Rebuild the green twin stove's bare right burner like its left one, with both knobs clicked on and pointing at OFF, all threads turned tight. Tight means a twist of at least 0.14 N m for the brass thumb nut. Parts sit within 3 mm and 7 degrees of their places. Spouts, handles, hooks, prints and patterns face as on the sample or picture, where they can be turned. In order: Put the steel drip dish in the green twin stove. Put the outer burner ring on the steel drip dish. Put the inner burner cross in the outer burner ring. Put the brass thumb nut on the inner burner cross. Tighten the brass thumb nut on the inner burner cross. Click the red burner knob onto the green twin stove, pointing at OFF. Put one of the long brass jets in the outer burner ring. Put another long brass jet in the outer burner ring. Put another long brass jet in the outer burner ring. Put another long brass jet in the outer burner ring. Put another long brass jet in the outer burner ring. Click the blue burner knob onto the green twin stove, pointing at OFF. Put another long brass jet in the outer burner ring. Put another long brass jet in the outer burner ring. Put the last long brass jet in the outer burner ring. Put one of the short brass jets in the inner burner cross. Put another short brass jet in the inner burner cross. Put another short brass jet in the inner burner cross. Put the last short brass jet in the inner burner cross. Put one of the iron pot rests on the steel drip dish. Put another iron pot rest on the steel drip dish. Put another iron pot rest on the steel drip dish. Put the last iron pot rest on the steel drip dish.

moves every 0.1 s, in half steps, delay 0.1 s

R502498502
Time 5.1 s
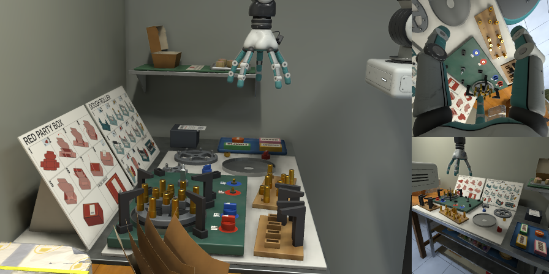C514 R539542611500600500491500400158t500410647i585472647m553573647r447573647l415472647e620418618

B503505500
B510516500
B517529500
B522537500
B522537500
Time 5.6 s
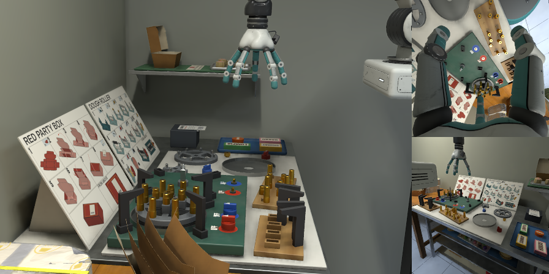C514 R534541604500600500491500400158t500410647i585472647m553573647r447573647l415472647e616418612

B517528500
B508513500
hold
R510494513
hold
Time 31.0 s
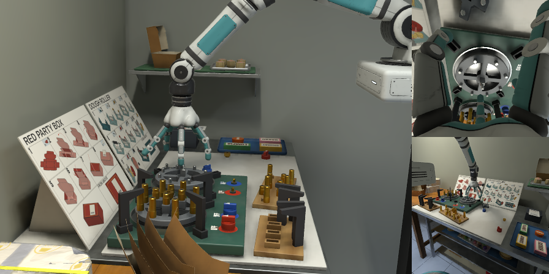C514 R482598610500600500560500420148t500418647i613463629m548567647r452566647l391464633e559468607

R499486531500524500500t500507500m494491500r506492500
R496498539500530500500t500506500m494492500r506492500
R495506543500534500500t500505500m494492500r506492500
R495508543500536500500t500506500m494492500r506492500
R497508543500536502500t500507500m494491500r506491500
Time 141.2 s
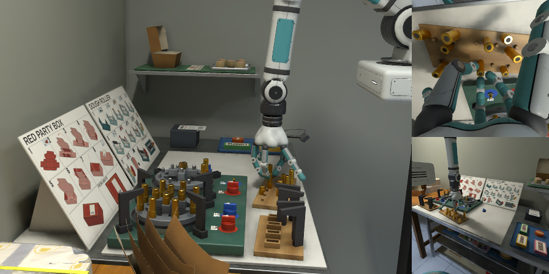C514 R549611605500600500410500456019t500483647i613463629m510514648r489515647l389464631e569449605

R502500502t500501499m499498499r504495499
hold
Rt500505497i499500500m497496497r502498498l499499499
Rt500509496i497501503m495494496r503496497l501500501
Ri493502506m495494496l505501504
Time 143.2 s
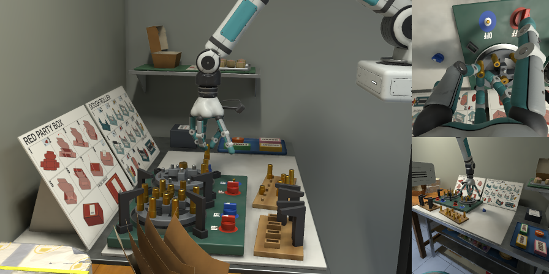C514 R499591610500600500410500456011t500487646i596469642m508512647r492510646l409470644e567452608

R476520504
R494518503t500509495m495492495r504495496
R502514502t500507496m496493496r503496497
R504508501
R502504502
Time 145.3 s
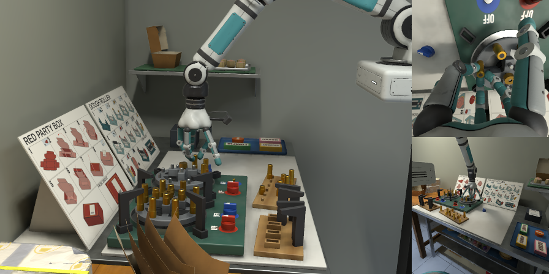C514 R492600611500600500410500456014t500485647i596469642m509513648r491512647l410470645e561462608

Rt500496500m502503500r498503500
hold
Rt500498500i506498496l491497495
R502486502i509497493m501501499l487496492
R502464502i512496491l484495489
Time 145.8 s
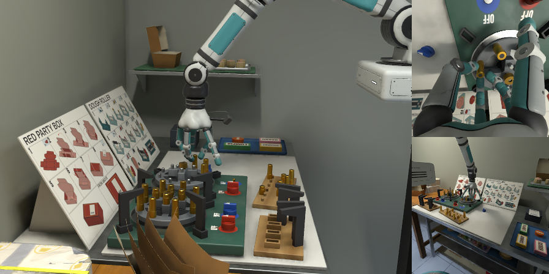C514 R492600611500600500410500456021t500481647i597468642m511515647r489514647l409470645e561462608

R517448495t500499500i511496491m501501499r499501500l486496489
R544442487i508497493l489497491
R569458477i505499496
R586488470i503499497r500501500
R596512466l498499498
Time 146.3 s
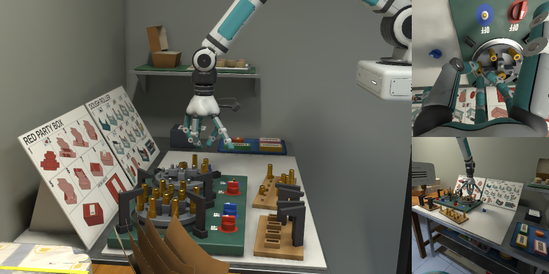C514 R500589608499600500410500456023t500480647i611464631m512516646r488516647l390464631e568450606

R598518466
R598516466
R600516468
R600516466
R600516466
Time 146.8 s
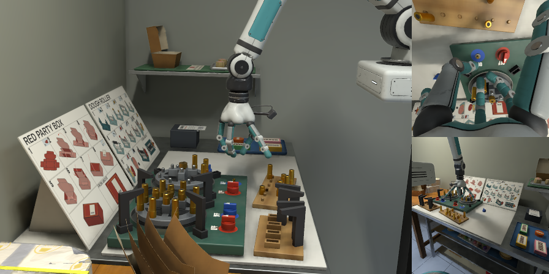C514 R526593598499600500410500456024t500480647i613463629m512516646r488516647l388463629e575441601

R596516466498498498500
R596518468
R583522475
R558532483500500500500
R531534491
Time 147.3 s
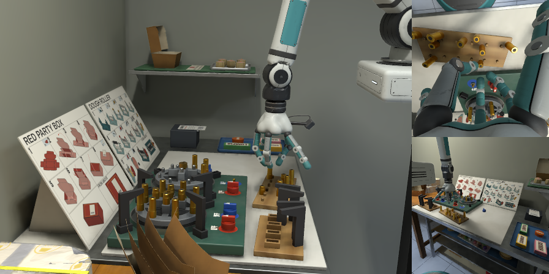C514 R551599589500600500410500456024t500480647i613463629m512516646r488516647l388463629e579438594

R512526498
R504518499
R502512502
R502506502
R500502502
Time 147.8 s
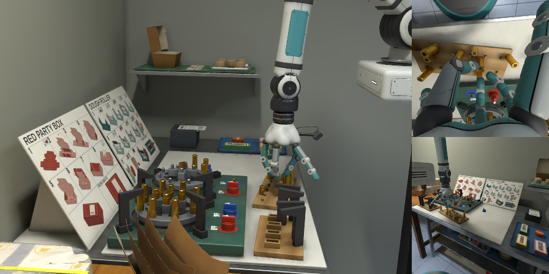C514 R555606588500600500410500456024t500480647i613463629m512516646r488516647l388463629e575443592

hold
hold
hold
R502508500
R502518500
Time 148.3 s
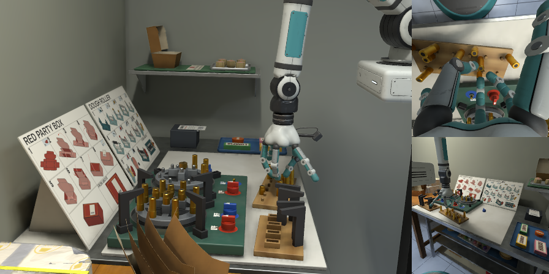C514 R554606588500600500410500456024t500480647i613463629m512516646r488516647l388463629e574443592

R500522502
R500518502t500502500m499499500r501499500
R502512502t500505500m498496500r503496500
R502506502t500505500
R502502502t500505500m497496500r503496500
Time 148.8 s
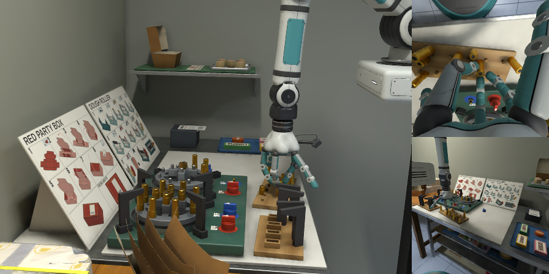C514 R554611588500600500410500456019t500483647i613463629m511515647r490514647l388463629e571448591

Rt500505500m497496500r503495500
Rt500502500m497496500r503496500
Rt500502499m499499499r501499499
R502500502t500506496i499501501m497497497r503497497l500500501
Rt500510494i494502505m496494495r504494495l502501503
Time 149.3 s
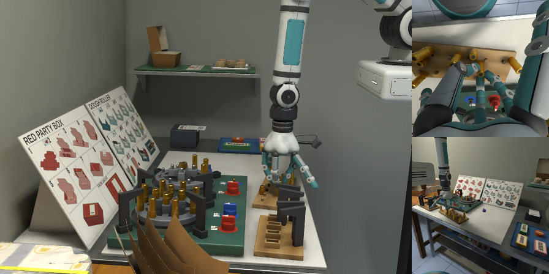C514 R554611588500600500410500456013t500486648i613463629m509512647r492511647l388463629e571448591

Rt500511494m494492495r505492495l506502505
Ri494502505
R502486502i494502505l508503507
R502464502i494502505r505493495l506502504
R492442499500498500500i494502504l504501503
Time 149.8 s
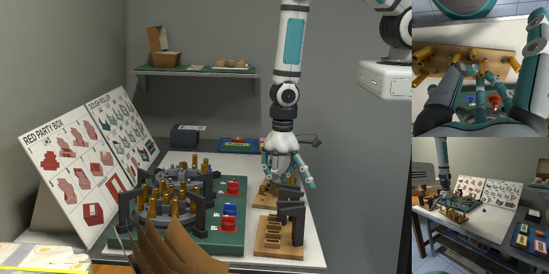C514 R554610588500600500410500456011t500487647i605466636m509512647r492511646l397467638e571448591

R473424498500496500500i494502504m495492495
R446430494500494500500i494502504l504501503
R420454491500490500500i493502504l501501501
R403474487500488500500i493502504
R397484486500488500500
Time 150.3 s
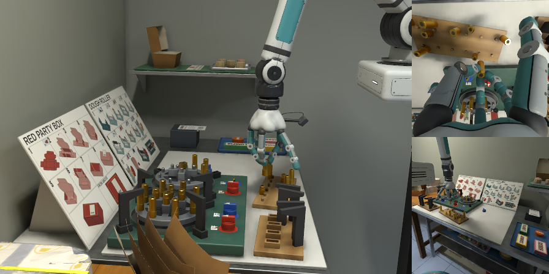C514 R541595586500600500413500450011t500487647i596469642m509512646r492511646l401468641e580438593

R397486488500488500500i495502503r505494496
R397484488500488500500
R397484488500488502500
R399484488500488502500
R399484488498486502500
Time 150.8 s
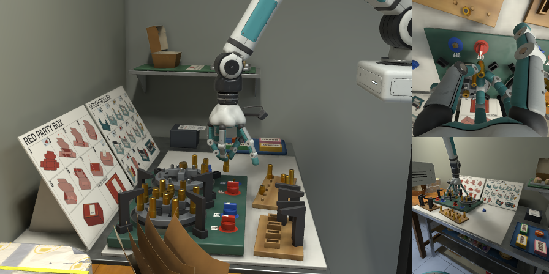C514 R512591582500600500419501441011t500487647i590471645m509512646r492511646l401468640e573445593

R399484488498486502500
R413496490500490500500
R438512492500492500500
R465522495
R486522500
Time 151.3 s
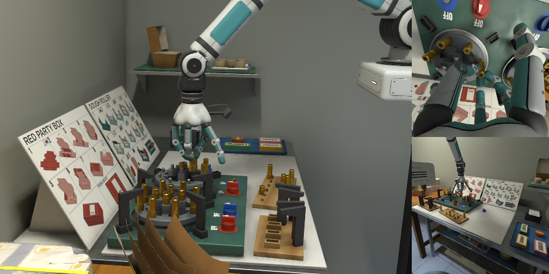C514 R490591579501600500426501433011t500487647i589471645m509512646r492511646l401468640e564458592

R498516502
R502512502
R502506500
hold
R502498502
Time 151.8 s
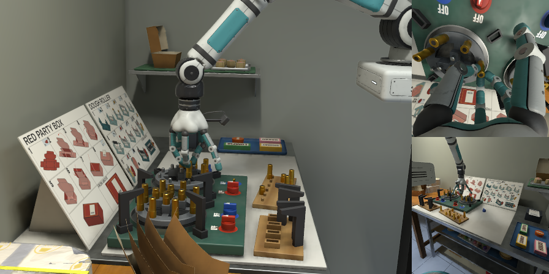C514 R489595578500600500426500433011t500487647i589471645m509512646r492511646l401468640e562463591

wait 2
R502500502
R502504502
R503508504
R505510503
R504510501
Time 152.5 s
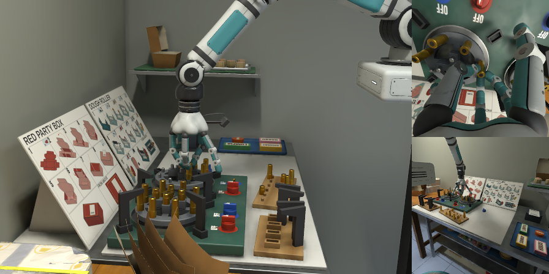C514 R489597579500600500426500433011t500487647i589471645m509512646r492511646l401468640e562463591

R502508502
R500508502
R502508502t500506497m496495497r503496498
R502506502t500501499m499499499r501499499
Rt500499500m500501500r500501500
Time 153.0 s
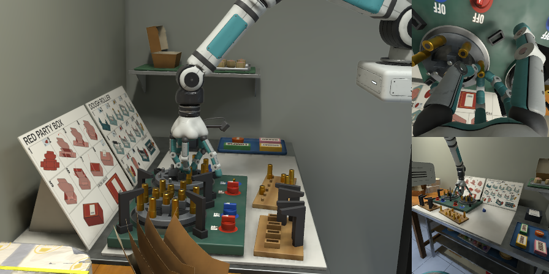C514 R489600579500600500426500433012t500487647i589471645m509512647r492511647l401468640e561465591

Rm501501500r500501500
R504498501t500499500r499501500
Rm501501500
R502496502t500496500m502503500r498503500
hold
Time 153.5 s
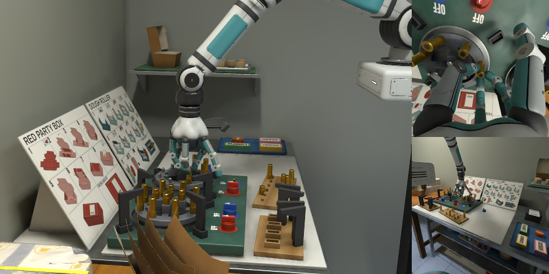C514 R489600579500600500426500433016t500485647i589471645m510514647r491513647l401468640e561466591

Ri502499499m501501500
R502490502i512496493l494498495
R504468501i516495490l491497493
R516450499t500499500i516495489m500501500r499501500l493497495
R548450494i512496491
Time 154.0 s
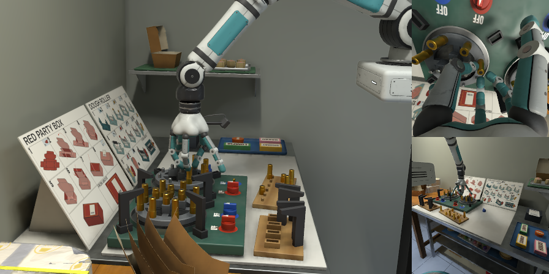C514 R489596579500600500426500433021t500481647i601467639m511515647r489515647l397467638e562463591

R581464489t500499500i509497493l493497493
R601488486i506498495l493498494
R609508485
R613518484
R613518484
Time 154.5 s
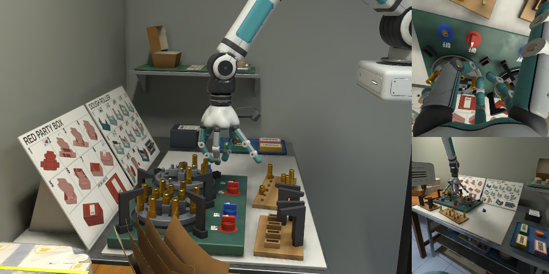C514 R513592575500600500426500433023t500480647i612464630m511516647r489516647l387464629e571448589

R613516484
R613516484
R613516486
R607520487
R585528488
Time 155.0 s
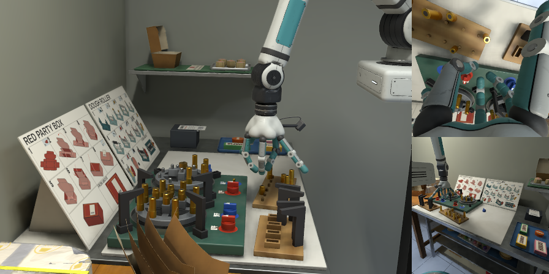C514 R542597570500600500426500433023t500480647i612464630m511516647r489516647l387464629e579440584

R560534493
R530532497500498500500
R510524500
R502516502
R500510502
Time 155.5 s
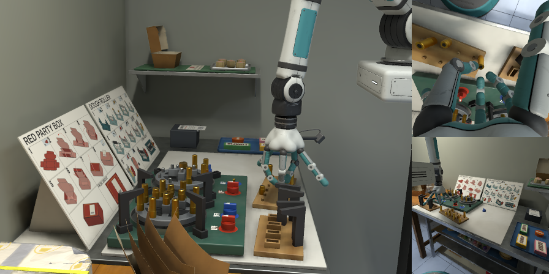C514 R553605569500600500426500432023t500480647i612464630m511516647r489516647l387464629e578443579

hold
hold
hold
R502508502
R504518501
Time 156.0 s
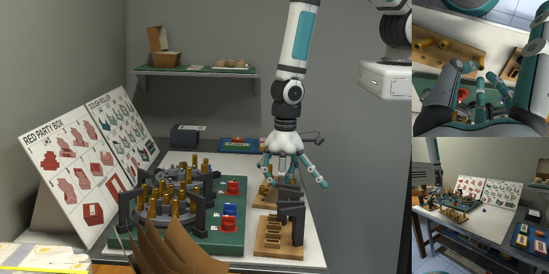C514 R553606569500600500426500432023t500480647i612464630m511516647r489516647l387464629e577445579

R504522501
R502518500t500502500m499498500r501498500
R500512500t500506500m497495500r503496500
R502508502r503496500
Rt500506500m497495500r503495500
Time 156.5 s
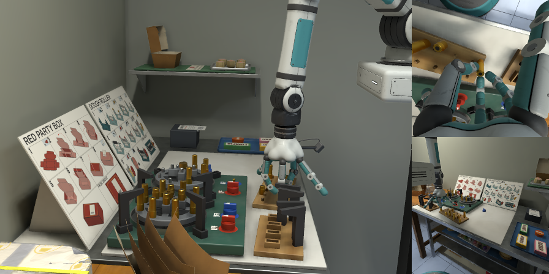C514 R553611569500600500426500432018t500484647i612464630m510514647r490514647l387464629e574449577

Rm497495500r503495500
Rt500500499m500499499r502497499
Rt500505497m497496497r503497497
Rt500510494i497501502m496494495r504495495l503501503
Rt500513493i494502505m494492495r505494495l507502506
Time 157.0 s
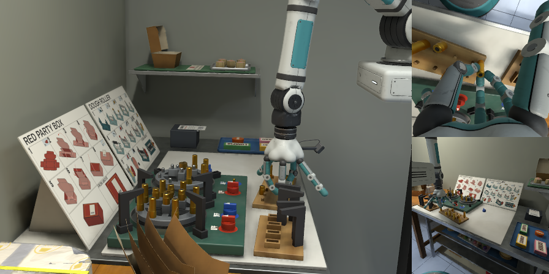C514 R553612569500600500426500432012t500486647i612464630m509512647r492511647l387464629e574449577

R500494502t500511494i494502505l508502506
R500474502i494502505r505493496l507502506
R498452502i494502505l506502505
R479432505i494502505l506502504
R455424509i494502504
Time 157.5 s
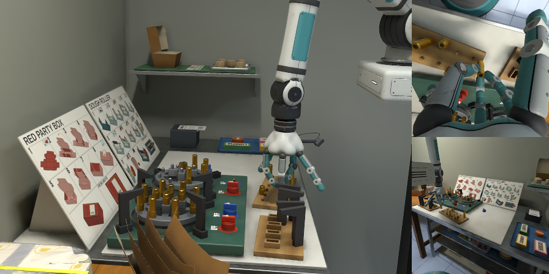C514 R552605569500600500426500432011t500487647i604467637m508512647r492511647l397466637e577445579

R425438512i494502504l503501502
R405458515i497501502l505502503
R397468516i496501502l506502504
R397470516
R397470516
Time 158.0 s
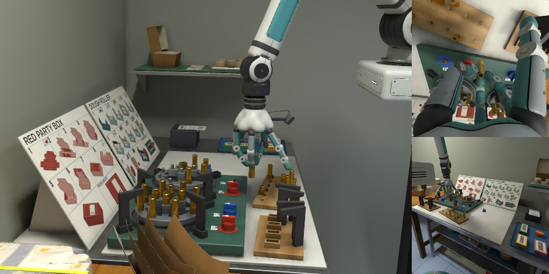C514 R529592572500600500426500432011t500487647i596469642m508512647r492511647l405469643e579440586

R397470516i496501502
R398470518
R397470516
R397472516i497501501m494491495
R399472516
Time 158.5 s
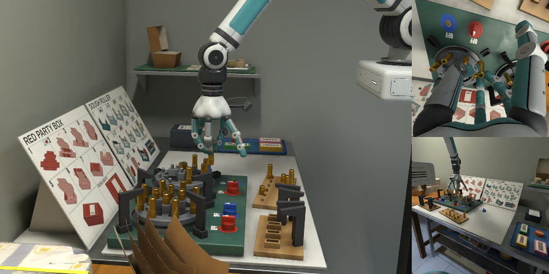C514 R501584576500600500426500432011t500487647i592470644m508512647r492511647l407470644e572447590

R399472516
R405480515
R427508514
R453536510
R479554505
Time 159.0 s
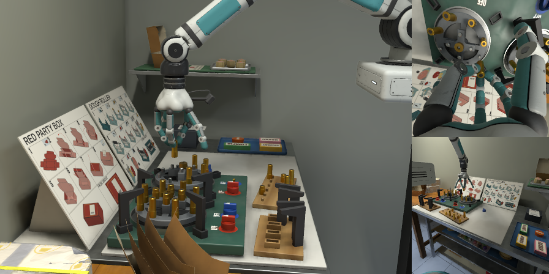C514 R477582580501600500426501432011t500487647i590471645m508512647r492511647l407470644e562461593

R494558503
R502544502
R502528502
R502514502
R502510502
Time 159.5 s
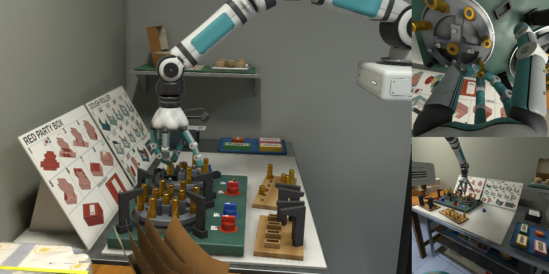C514 R475594580500600500426500432011t500487647i590471645m508512647r492511647l407470644e558472592

hold
hold
hold
R504500501
R504504499
R504508499
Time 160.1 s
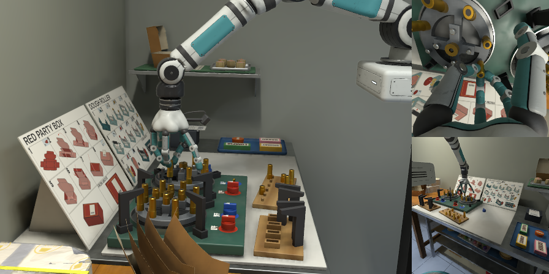C514 R475596580500600500426500432011t500487647i590471645m508512647r492511647l407470644e558473592

R504508499
R504508501
R502508502
R502510502
R502508502
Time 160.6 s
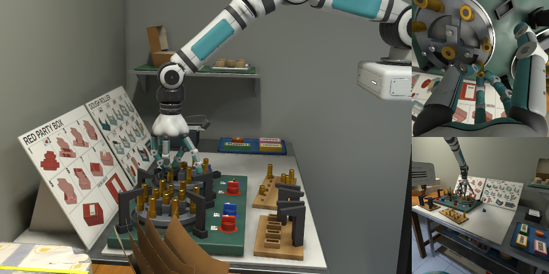C514 R476599580500600500426500432011t500487647i590471645m508512647r492511647l407470644e557475592

R504504499
Rt500506497m496494496r504496497
Rt500501499m499498499r501499499
R502500502t500499500m501500500r500501500
Rm501501500
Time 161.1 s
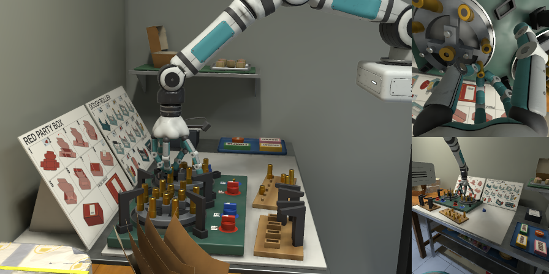C514 R476600579500600500426500432013t500486647i590471645m508512647r492511647l407470644e557476592

R504498501t500499500r499501500
Rm501501500r499501500
R502496502t500496500m502503500r497503500
Rm502503500
Ri504499498l496499498
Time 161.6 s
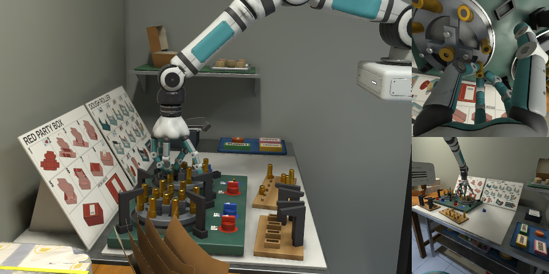C514 R476600579500600500426500432018t500483647i590471645m510514647r490514647l407470644e557476592

Ri511496494r500501500l491497494
Ri516495490l490497493
Ri515495490l492497494
R502490502i511496491l490497492
R503470504i508497493l491497492
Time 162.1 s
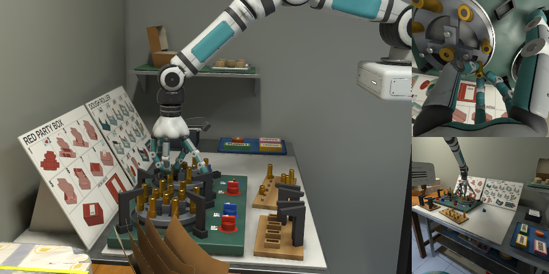C514 R476600579500600500426500432022t500481647i606466635m511516647r489515647l397466637e557476592

R506452511500508500500t500499500i505498495m501501500r499501500l492498493
R514446538502528498500t500495500m503504500r497504500
R525456565503546495500t500492500i502500499m505506499r495507500
R531476580503558493500i501500500l499499499
R532494586505564493500i501500500
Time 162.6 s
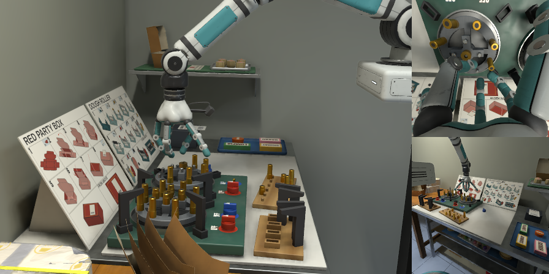C514 R479589589502600501412502452033t500475647i613463629m514519647r486519647l388464629e560467595

R533502590505566495500m501502500
R533502590507566495500
R534500588509566494500
R534500588510566496500
R535500590510566496500
